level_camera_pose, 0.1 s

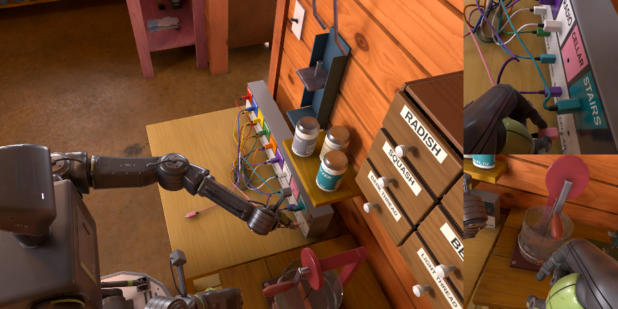R -10 870 276, -2 93 37, 100 0 5, 12, tips 15 28 125, 15 65 125, 6 44 74, -10 41 66, -22 39 59. L 202 1070 567, 72 69 -6, 36 -45 -81, 2, tips 13 -35 124, 16 -59 125, 7 -45 62, -10 -43 56, -22 -42 51. Base. Camera 1125, 1 78 62, 100 -1 0
R497718319498593537600500505012t500500500i500500500m500500500r500500500l500500500 L551767392572569494536455419002t500500500i500500500m500500500r500500500l500500500 B500500500

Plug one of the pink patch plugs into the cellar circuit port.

Rt500499500i499501500 L551768392572569494536455419000t506472488i506527486l501501501
